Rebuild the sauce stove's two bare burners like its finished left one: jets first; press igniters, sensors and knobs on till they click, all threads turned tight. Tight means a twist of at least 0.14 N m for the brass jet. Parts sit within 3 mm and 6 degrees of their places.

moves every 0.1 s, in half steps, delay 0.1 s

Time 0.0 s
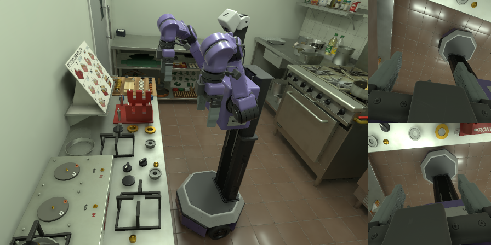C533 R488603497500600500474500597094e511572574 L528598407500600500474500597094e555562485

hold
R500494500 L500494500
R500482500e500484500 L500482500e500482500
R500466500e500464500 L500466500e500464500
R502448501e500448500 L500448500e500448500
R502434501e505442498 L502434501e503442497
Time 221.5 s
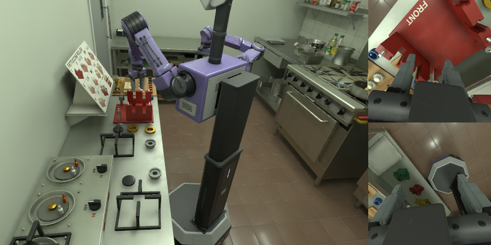C533 R545634635500600500597500476094e626597621 L444653560500600500431500428050e455550492

L520510576500504500500
L527514602500508500500
L535516622500508500500
L538520630500508500500
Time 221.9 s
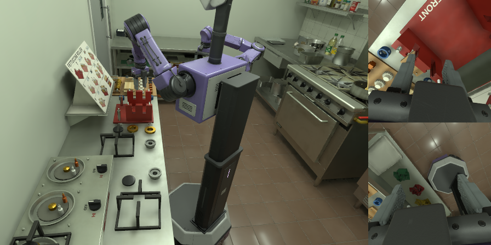C533 R545634635500600500597500476094e626597621 L448655575500600500429500430050e457555505

L540528633500508500500
L537540629502510501500
L534562620503510499500
L529582605503510499500
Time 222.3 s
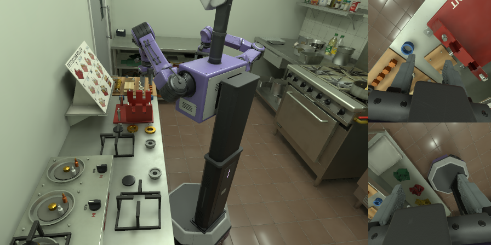C533 R545634635500600500597500476094e626597621 L454660594500600499426499433050e460563519

L523600581
L517606556502506501500
L509594531
L503574514
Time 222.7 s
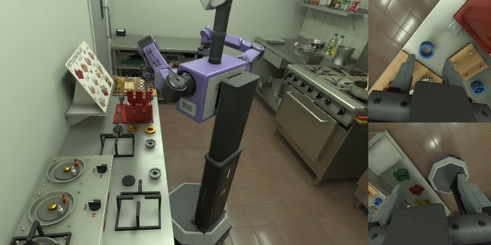C533 R545634636500600500597500476094e626597621 L458676607501600499423500436050e463581532

L500544506
hold
hold
hold
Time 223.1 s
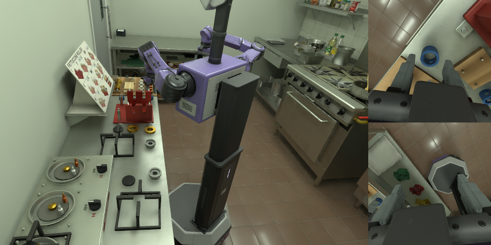C533 R545634636500600500597500476094e626597621 L458683608500600500423500437050e464588535

hold
L498500499500512500500
L499502497500526500500
L501504498500538500500
L501504498500542500500
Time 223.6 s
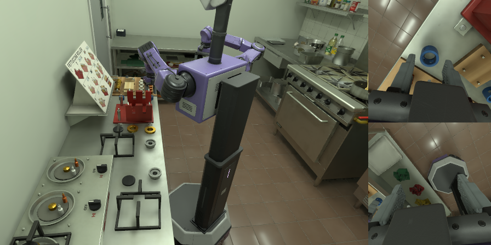C533 R545634636500600500597500476094e626597621 L458684608500600500418500443050e464588535

L500504500500544500500
L500504500500544500500
L500506500500544500500
L501506498500544500500
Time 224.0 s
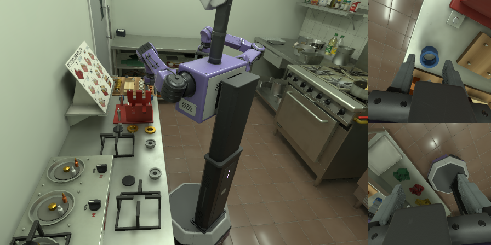C533 R545634636500600500597500476094e626597621 L458684608500600500405500469050e462590534

L499506497500546500500
L501504498500546500500
L500504500500546500500e483518494
L500506500500544500500
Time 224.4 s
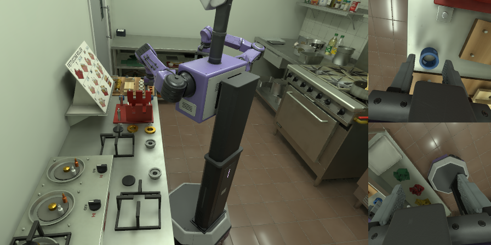C533 R545634636500600500597500476094e626597621 L458685608500600500400500492050e461591534

L498508499500542500500
L500512500500538500500e485524494
L500522500500526500500e485532494
L500530500
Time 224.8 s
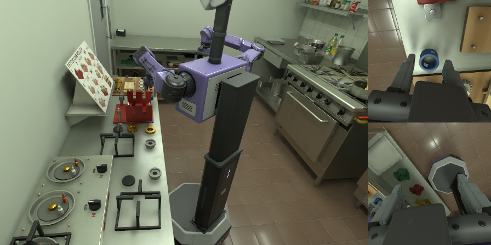C533 R545634635500600500597500476094e626597621 L458687608500600500401500516050e458594533

L498526499
hold
L500504500
hold
